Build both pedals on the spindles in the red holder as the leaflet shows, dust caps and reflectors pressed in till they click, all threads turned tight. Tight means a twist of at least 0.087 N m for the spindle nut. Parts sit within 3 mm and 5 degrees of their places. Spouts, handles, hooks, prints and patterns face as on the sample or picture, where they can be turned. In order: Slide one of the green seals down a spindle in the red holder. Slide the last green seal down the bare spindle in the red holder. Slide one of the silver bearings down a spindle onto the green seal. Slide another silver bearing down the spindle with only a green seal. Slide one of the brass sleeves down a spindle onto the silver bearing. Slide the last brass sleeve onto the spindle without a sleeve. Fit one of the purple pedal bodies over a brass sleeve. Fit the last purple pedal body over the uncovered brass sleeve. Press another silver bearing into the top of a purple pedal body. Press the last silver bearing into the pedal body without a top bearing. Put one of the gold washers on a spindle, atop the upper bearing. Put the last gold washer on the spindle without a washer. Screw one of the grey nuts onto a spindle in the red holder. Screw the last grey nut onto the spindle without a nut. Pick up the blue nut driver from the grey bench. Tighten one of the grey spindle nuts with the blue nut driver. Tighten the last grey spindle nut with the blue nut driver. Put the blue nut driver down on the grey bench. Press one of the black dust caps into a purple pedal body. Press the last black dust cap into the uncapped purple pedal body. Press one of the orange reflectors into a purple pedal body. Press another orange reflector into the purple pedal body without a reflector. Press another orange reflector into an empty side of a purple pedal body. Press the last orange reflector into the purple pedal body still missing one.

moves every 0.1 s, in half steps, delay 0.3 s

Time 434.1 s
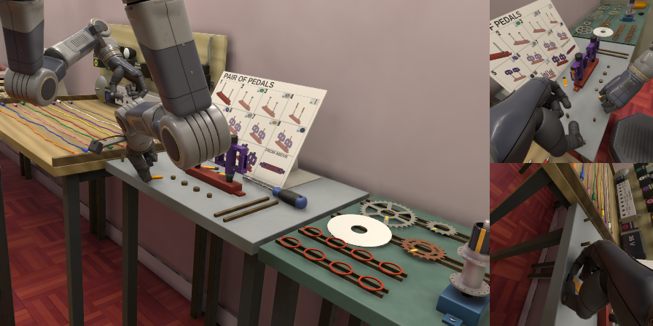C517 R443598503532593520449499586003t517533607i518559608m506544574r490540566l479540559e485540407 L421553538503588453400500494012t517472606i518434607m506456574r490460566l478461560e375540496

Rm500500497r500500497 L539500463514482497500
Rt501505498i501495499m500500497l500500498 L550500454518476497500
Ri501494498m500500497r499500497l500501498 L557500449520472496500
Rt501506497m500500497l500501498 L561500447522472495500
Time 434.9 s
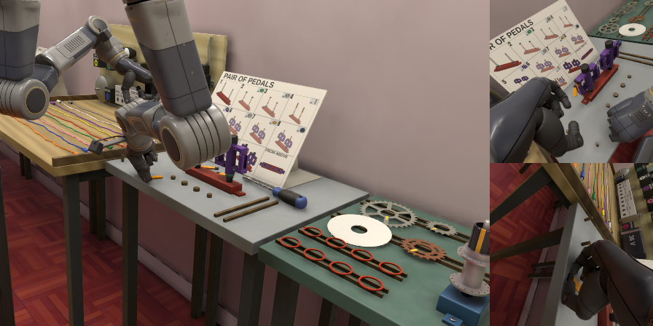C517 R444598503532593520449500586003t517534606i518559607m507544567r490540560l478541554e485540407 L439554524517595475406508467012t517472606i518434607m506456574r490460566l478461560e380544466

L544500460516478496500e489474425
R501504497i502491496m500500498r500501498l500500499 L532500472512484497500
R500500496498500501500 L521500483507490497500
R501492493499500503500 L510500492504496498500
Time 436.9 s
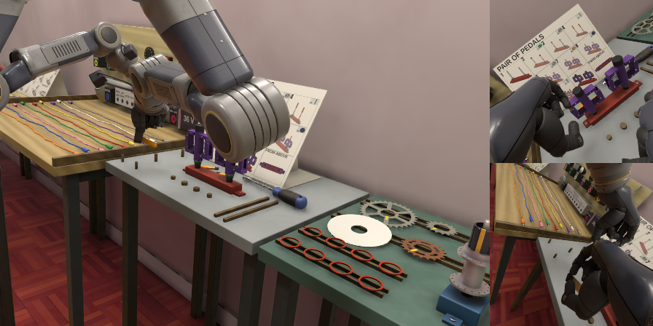C517 R444561479479594525492472596003t518534606i519558608m507545563r490543556l478542551e504524376 L455554511525597500419521446012t517472606i518434607m506456574r490460566l478461560e377538441

R561494479502516532500t500505498i500496498e520430444
R568500487504518531500
R569502494504518531500
R569502504504518531500i501495498r500500501
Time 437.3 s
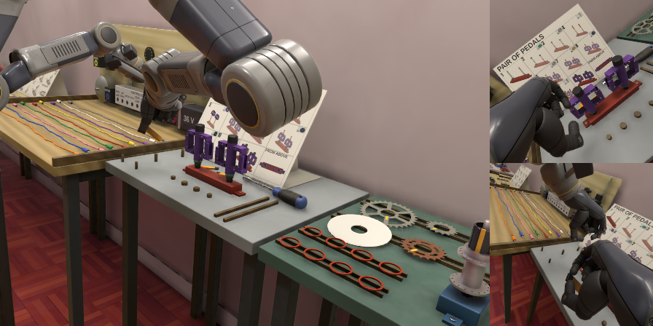C517 R453555473461587531512471595003t518534607i519558608m507545563r490543556l478542551e511509364 L455554511525597500419521446012t517472606i518434607m506456574r490460566l478461560e377538441

R568502513503518529500
R567502520503518529500
R566502525506518530500
R567502527506518530500
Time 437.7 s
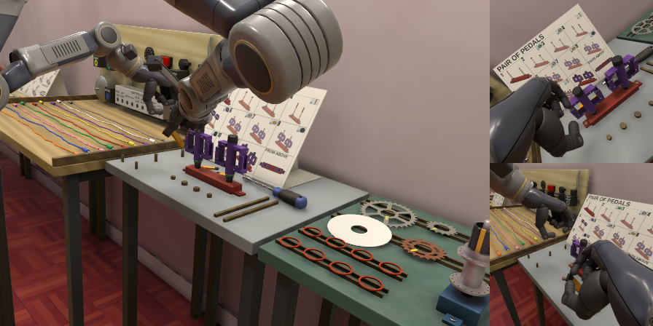C517 R468555472447575540531473591003t517534607i518558608m507545563r490543556l478542551e513500359 L455554511525597500419521446012t517472606i518434607m506456574r490460566l478461560e377538441

R566502525504518531500
R564502524503518529500
R564504524503518529500
R564504526504518531500
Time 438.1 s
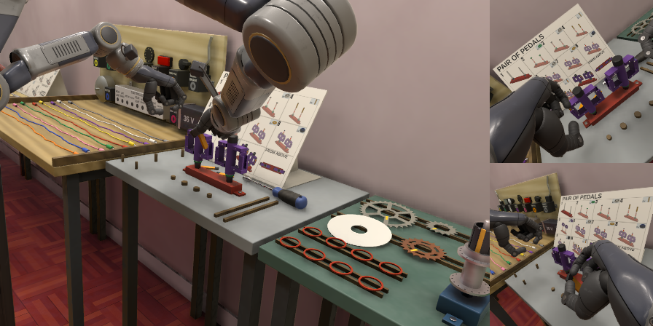C517 R483555478437560550549480585003t517534607i518558608m507545563r490543557l478542551e517498362 L456554511525597500419521446012t517472606i518434607m506456574r490460566l478461560e377538441

R563502526506518530500
R557502522504516526500
R546502518503514523500
R533500512502510514500
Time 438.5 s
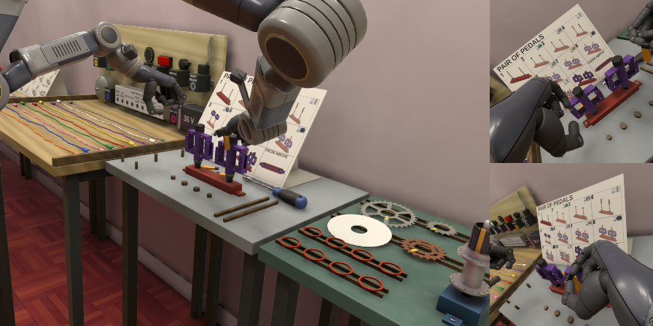C517 R498555484433543560563491577003t517534607i518558608m507545563r490543557l478542551e520498368 L455554511525597500419521446012t517472606i518434607m506456574r490460566l478461560e377538441

R518500508501506508500
R508500503500504504500
hold
hold
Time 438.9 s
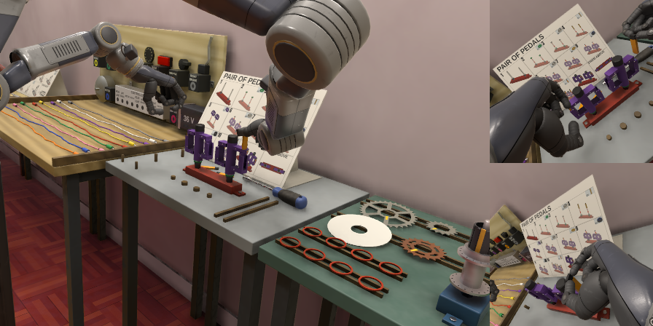C517 R507555488433531567570499571003t517534607i518558608m507545563r490543557l478542551e522499371 L456554511525597500419521446012t517472606i518434607m506456574r490460566l478461560e377538441

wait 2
R496500500 L496500502
R494500500 L494500502
hold
R496498502
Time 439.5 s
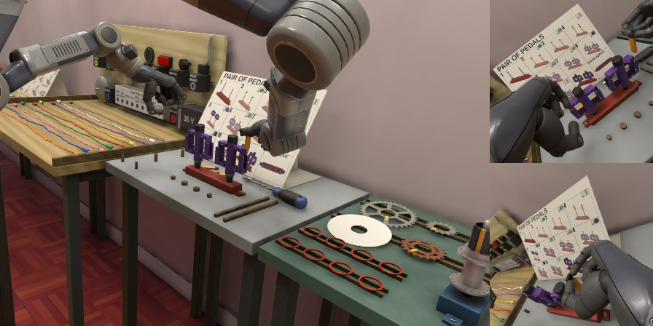C517 R508555488433530568571500570003t517534607i518558608m507545563r490543557l478542551e522499371 L455554511525597500419521446012t517472606i518434607m506456574r490460566l478461560e377538441

hold
hold
R496502502503500501500
R495504504505498502500
R495510504505498502500
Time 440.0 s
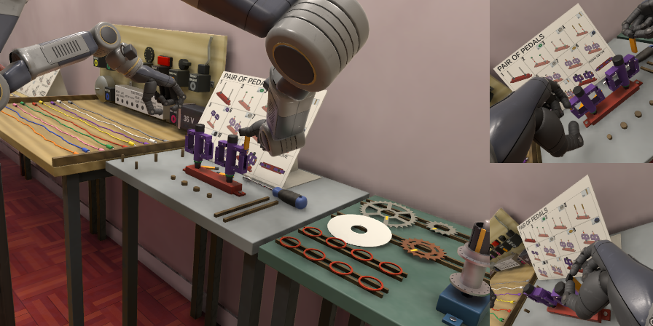C517 R507555489433531568571500570003t517534607i518558608m507545563r490543557l478542551e522500371 L455554511525597500419521446012t517472606i518434607m506456574r490460566l478461560e377538441

R495514504504500500500
R494516502
R496514502
R497514499500500500500
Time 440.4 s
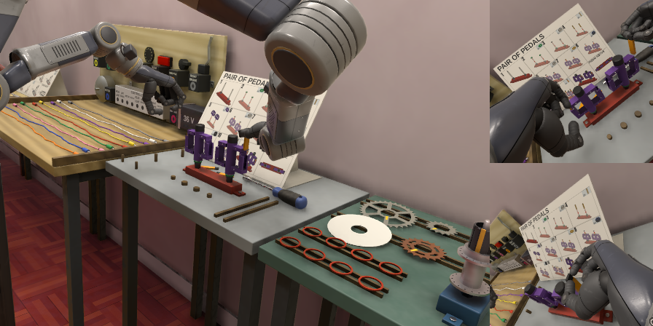C517 R507557489432527568570499571003t517534607i518558608m507545563r490543557l478542551e521502373 L455554511525597500419521446012t517472606i518434607m506456574r490460566l478461560e377538441

R497512499
R496510502
R496508502
hold
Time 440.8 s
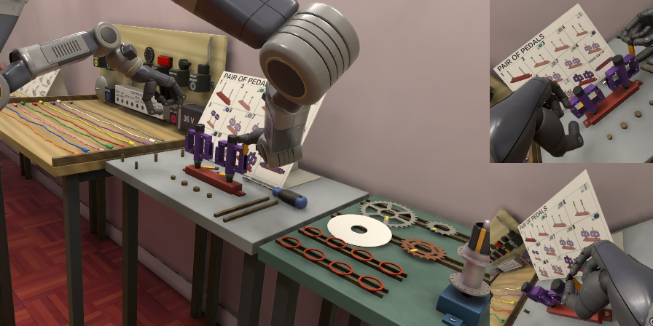C517 R507560490432527568571498571003t517534607i518558608m507545563r490543557l478542551e520505374 L455554511525597500419521446012t517472606i518434607m506456574r490460566l478461560e377538441

hold
hold
R497506499t501507496i501493496m500500501l501500501
R497512499t502511494i502490494
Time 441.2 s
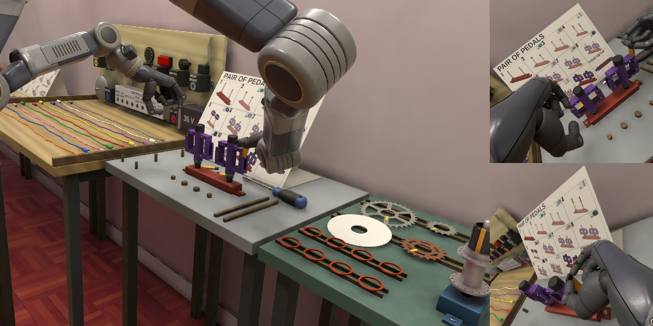C517 R507562490432527568571498571003t517534607i518558608m507545563r490543557l478542551e520506375 L455554511525597500419521446012t517472606i518434607m506456574r490460566l478461560e377538441

R498514501i502489494l501500500
R498514501t501509496i501492496
Rt500503499i500497499
Rt500499500i500501500l499500500
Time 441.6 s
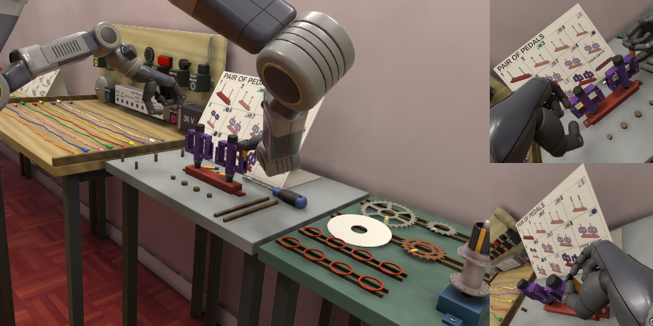C517 R507564490432527568571498571003t518534607i518558608m507545564r490543557l478542552e520507376 L455554511525597500419521446012t517472606i518434607m506456574r490460566l478461560e377538441

Rt500498500i500502500
Rt500496501i500504500
Rt500496500i499506500m500499502r500499502l501500501
Ri499504500m500499505r500498503l502498503
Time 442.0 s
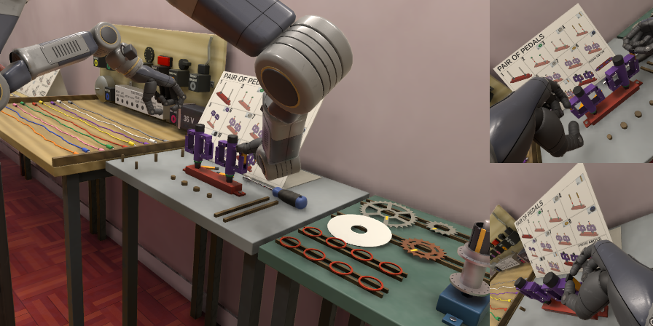C517 R507565490432527568571498571004t517533607i518559608m507545564r490543557l478541552e519507376 L455554511525597500419521446012t517472606i518434607m506456574r490460566l478461560e377538441

Rt500499499m500500506r500499503l501499503
Rm500500506r500499507l501497504
R497496499496500495500m500500505l500499505
R497494499489500489500m500500504r500499505
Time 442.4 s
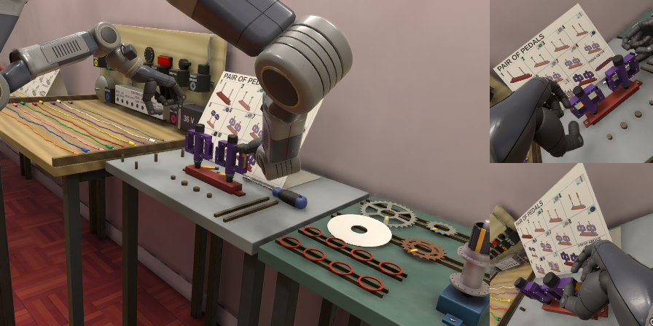C517 R507565490432527568571498571009t517529607i518564608m507544568r490541559l479540554e519507376 L455554511525597500419521446012t517472606i518434607m506456574r490460566l478461560e377538441

R498492501482500482500
R498490501478500477500t500504500i501495500l500500501
R497490499475500476500t500505500
R497490499475500476500i501495500
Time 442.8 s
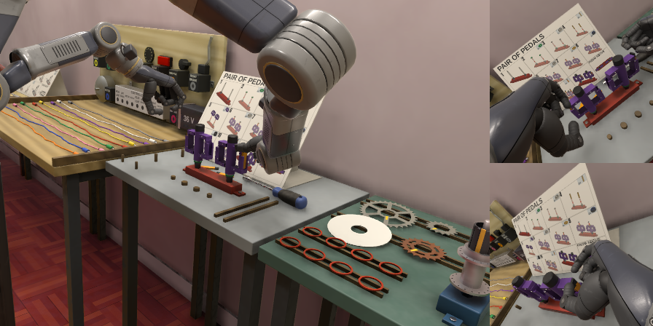C517 R507565490435537566571499571010t517529607i518564608m507544573r490540566l479539559e520504374 L455554511525597500419521446012t517472606i518434607m506456574r490460566l478461560e377538441

R496492500477498475500t500503500i500495500
R496494502477498475500i500495500
R496496502475500476500t500502500i500495500
R496494502475500476500t500502499i501494499
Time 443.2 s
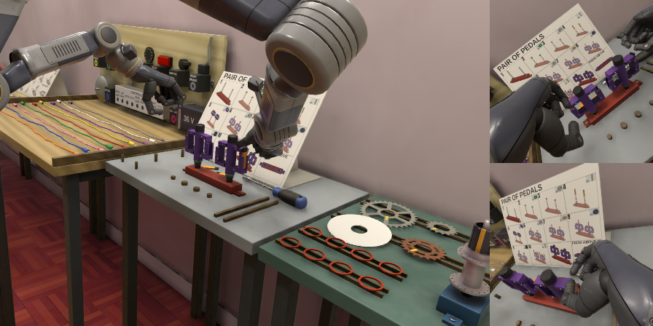C517 R507564489443560557570499571002t517534607i518558608m507544574r490540566l478539559e522500373 L455554511525597500419521446012t517472606i518434607m506456574r490460566l478461560e377538441

R494494502475500476500t500503499e516488524
R494496502477500475500t500503500
R496496502477500475500t500503500i500499500
R496496502475500476500t500504500
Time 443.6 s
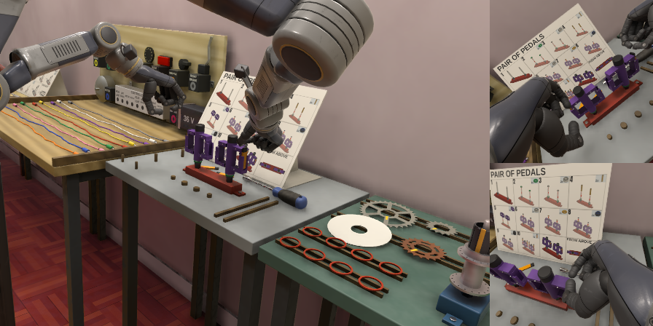C517 R507564489456579543570500572000t517537606i519552608m507544574r490540566l478539559e525498376 L455554511525597500419521446012t517472606i518434607m506456574r490460566l478461560e377538441

R494496502474500474500t500504500e524482553
R494498502474500474500t500502499i500497499
R495498504477500475500i501497498m500500498r500500498l501501498
R494500502478500477500t501502498m500500497r500500497
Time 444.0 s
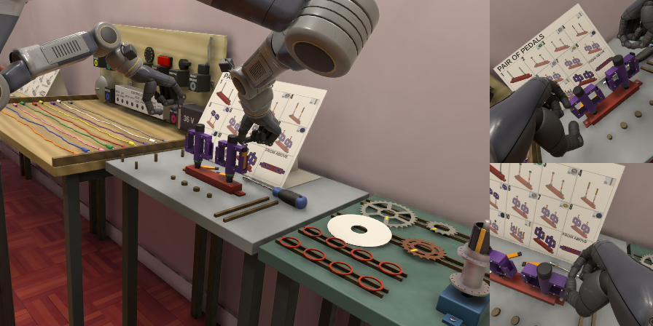C517 R507564489472592527569500572000t517540607i519552608m507544574r490540566l478539559e529495385 L455554511525597500419521446012t517472606i518434607m506456574r490460566l478461560e377538441

R496506502482500483500m500500497l501500497e510490550
R497512499489500489500m500500497r500500497l500500498
R497518499t500502499
R497518499m500500498r499501498l500501499
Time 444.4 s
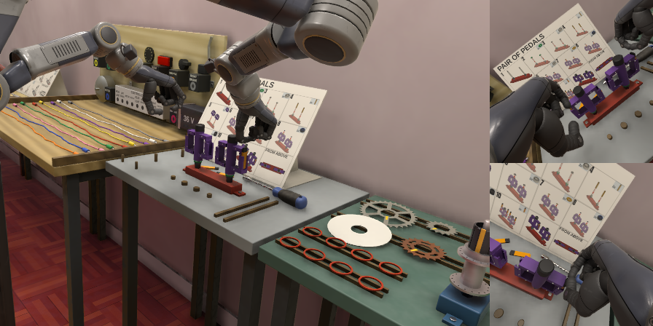C517 R507564489488599512569500572000t518540606i520551608m507544571r490540563l479539557e532493397 L455554511525597500419521446012t517472606i518434607m506456574r490460566l478461560e377538441

R497518499
R499518498t501505497i501494497
R497524497t502514492i502487492
R497528497t503521487i503481487m500500498r500501498l500500498
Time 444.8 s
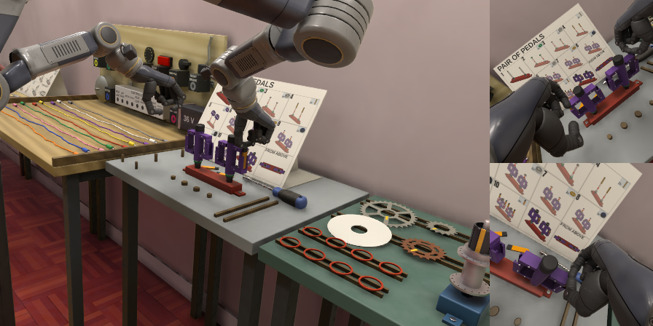C517 R508568489490599510569499572000t517540605i520551607m507544569r490541561l479540555e531495399 L455554511525597500419521446012t517472606i518434607m506456574r490460566l478461560e377537441

R497530499t503521487i503482487m500500497r500501497
R498534496l500501498e497510508
R498534496m500500497r500501497l500501498e497510508 L502500504
hold
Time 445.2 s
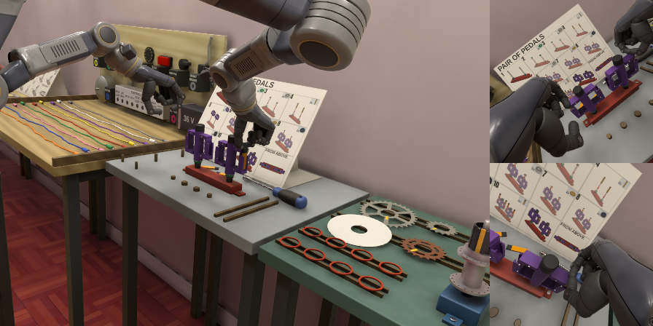C517 R508568489491599511569498572000t517540604i520550605m507544567r490542559l478540554e531496398 L455554511525597500419521446012t517472606i518434607m506456574r490460566l478461560e377537441

Rm500501498l500501498
Rr500501499
Rm500501499
R498526496
R498514496i504482488
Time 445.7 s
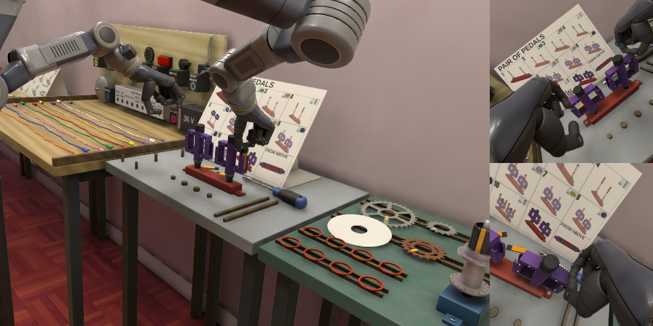C517 R508568489491599511569498572000t517540604i520550605m507545563r490543556l478542551e531495399 L455554511525597500419521446012t517472606i518434607m506456574r490460566l478461560e377538442

R499496498t503515492i502488492m500499502r500499502l500499501
R499476498t501502499i500501499m500499506r500496504l501498505
R497462499t500492502i498510501m500499510r500498508l501497506
R497462497t500491503i498511502m499499509r500499507l501498506
R495478498t500492503m500500502r500500505e505482502
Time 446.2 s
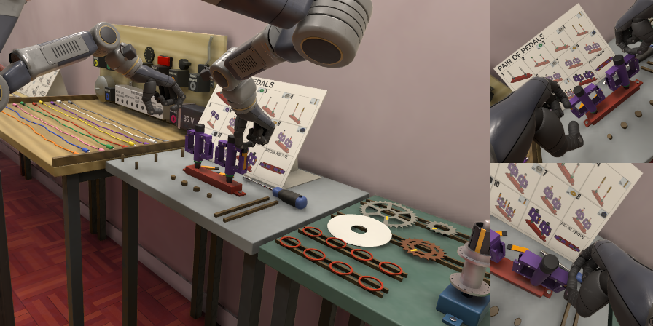C517 R508567489490599509569500572000t517541605i520550606m507545564r490542557l478541551e532493399 L455555512525597500419521446012t517472606i518434607m506456574r490460566l478461560e377538442

Rt500497500m500500502
Ri500501500r500500502l500500502
Rr500500501
hold
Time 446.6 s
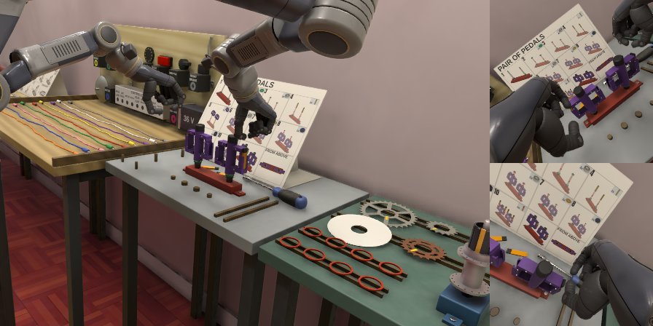C517 R507561489490599510569500572005t517533608i518561608m506544572r490540565l479539558e533490399 L455554511525597500419521446012t517472606i518434607m506456574r490460566l478461560e377538441

hold
R500496489501496502500 L505500502500504500500t499509501i499491500
R502496480502492504500 L514500507499508503500t499505500i499496500
R508494467502486506500 L526498515498516505500t498511501i498489501
